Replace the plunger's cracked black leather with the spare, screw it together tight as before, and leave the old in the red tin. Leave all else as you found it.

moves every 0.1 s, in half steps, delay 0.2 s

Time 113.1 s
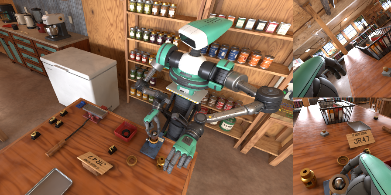C539 R521668379526579444410500457025t515518624i516571625m507545562r490543556l478542551e501664491 L532638318466582454549558565046t515484624i524423625m506423625r490460566l478461559e643596375

R501520501
R500512500
R500506500
hold
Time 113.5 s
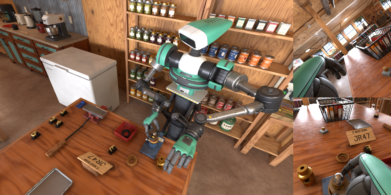C539 R520674379526579444410500457025t515518624i516571625m507545562r490543556l478542551e502665493 L532638318466582454549558565046t515484624i524423625m506423625r490460566l478461559e643596375

R501500501t503522495
hold
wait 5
R500500500t502511499i501489498
Rt500499500i500499500
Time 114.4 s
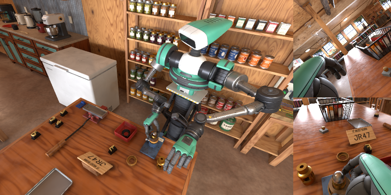C539 R521675379526579444410499457025t515518624i516571625m507545562r490543556l478542551e503665493 L532638318466582454549558565046t515484624i524423625m506423625r490460566l478461559e643596375

Ri500501500
Rt500499500i500502500
Rt500499500i500502500
Rt500498500i500502500
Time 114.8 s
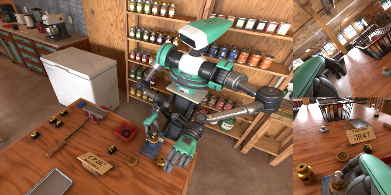C539 R521675379526579444410500457029t515516624i515574625m507545562r490543556l478542551e503665493 L532638318466582454549558565046t515484624i524423625m506423625r490460566l478461559e643596375

Rt500493500i500509500m500499504r500500503l501498502
Rt500488500i500514500m500498507r500499503l500499503
Ri500513500m500498508r500498507l501498506
Rm500500506r500499504l500500504
Rm500501505l500500502
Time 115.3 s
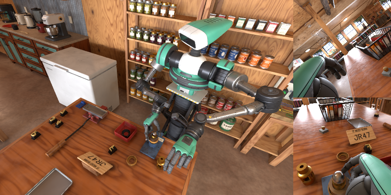C539 R521675379526579444410500457039t515509625i515583626m507544566r490542558l478541553e503665493 L532638318466582454549558565046t515484624i524423625m506423625r490460566l478461559e643596375

Rr500500502l500500502
hold
Rr500500502
R500496503r500500502l501500501
R497490509
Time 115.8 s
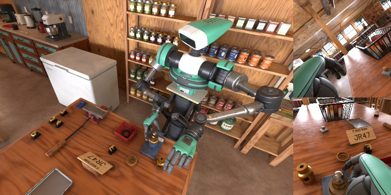C539 R521675379526579444410500457049t515503624i515590626m507544574r490541564l478540558e503665493 L532638318466582454549558565046t515484624i524423625m506423625r490460566l478461559e643596375

R493480516
R488468524r500499501l500499501e482488511
R481454526
R474444525
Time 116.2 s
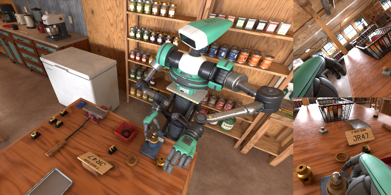C539 R520673381526579444410500457049t515503624i515590626m507544574r490541565l479540559e502665494 L532638318466582454549558565046t515484624i524423625m506423625r490460566l478461559e643596375

R466442512
R459440494
R448456473
R441480458500498500500
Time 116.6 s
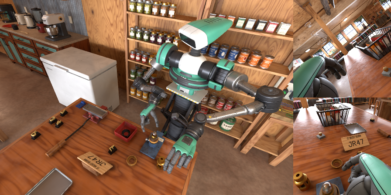C539 R514662385526579444410500457049t515503624i515590626m507544574r490540566l478539560e497662496 L532638318466582454549558565046t515484624i524423625m506423625r490460566l478461559e643595375

R439514451e487480482
R439542451500498500500
R438566453500498500500
R439576451
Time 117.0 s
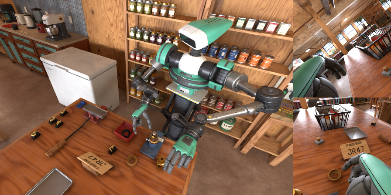C539 R503660377527579445410500456049t515503624i515590626m507544574r490540566l479539560e495658491 L532638318466582454549558565046t515484624i524423625m506423625r490460566l478461559e643595375

R443576455
R449570458499498501500
R459556467
R472540477
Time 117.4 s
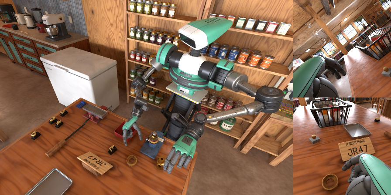C539 R491674367528579446411500455049t515503624i515590626m507544574r490540566l479539560e495657489 L532638318466582454549558565046t515484624i524423625m506423625r490460566l478461559e643595375

R484524488
hold
hold
hold
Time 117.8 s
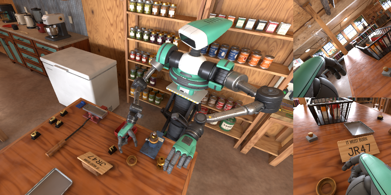C539 R486681363529579446411500454049t515503624i515590626m507544574r490540566l479539560e497657486 L532638318466582454549558565046t515484624i524423625m506423625r490460566l478461559e643595375

R503506497
R505512491
R511522483
R512530476
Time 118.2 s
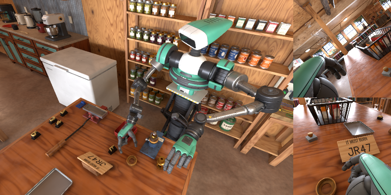C539 R485682363528579445411500454049t515503624i515590626m507544574r490540566l479539560e497657486 L532638318466582454549558565046t515484624i524423625m506423625r490460566l478461559e643595375

R516538471
R516542468
R515536473
R512528478
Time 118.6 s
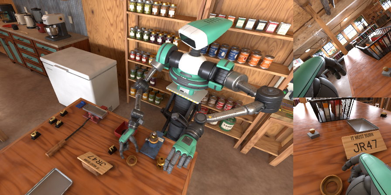C539 R488689358528579446411500454049t515503624i515590626m507544574r490540566l479539560e500657482 L532638318466582454549558565046t515484624i524423625m506423625r490460566l478461559e643595375

R507518487
R504512493
hold
hold
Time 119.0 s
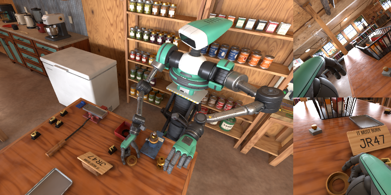C539 R490694353528579445411500454049t515503624i515590626m507544574r490540566l479539560e504657477 L532638318466582454549558565046t515484624i524423625m506423625r490460566l478461559e643595375

Rt500501500
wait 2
Rt500505500i500495500
Rt500511500i500490500
Rt500512500i500489500
Rt499511500i499489500
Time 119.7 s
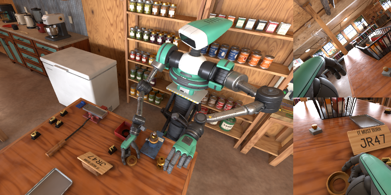C539 R490694353528579445411500454047t515504624i515589626m507544574r490540566l479539560e505657477 L532638318466582454549558565046t515484624i524423625m506423625r490460566l478461559e643595375

Rt499505500i500498500
Rt499501500i500496500r500500499l500500499
Rt500506499i501492499m500500497r500500497l501500497
hold
R500496500t500509499i501490499m500500497r500500497l501501497e493494499
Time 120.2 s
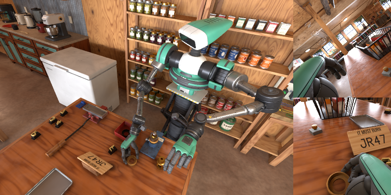C539 R490694353528579445411500454034t516513625i515580626m507544574r490540566l478539559e505657477 L532638318466582454549558565046t515484624i524423625m506423625r490460566l478461559e643595375

R500488500t500510499m500500497r500500497l501501497
R501474501m500500497r500500497
R504456507m500500497r500500497l500500498
R511440518
